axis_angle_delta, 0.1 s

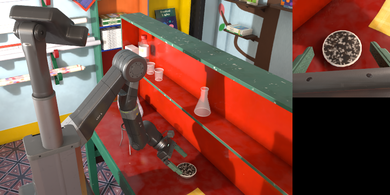R 14 -550 54, -54 -55 -64, -71 70 0, 110. Camera -810 63 969, 77 -40 -49, -47 -88 0

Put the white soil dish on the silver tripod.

position: -1.0 -0.9 -2.0; rotation: -0.43 -0.84 0.32 0.1
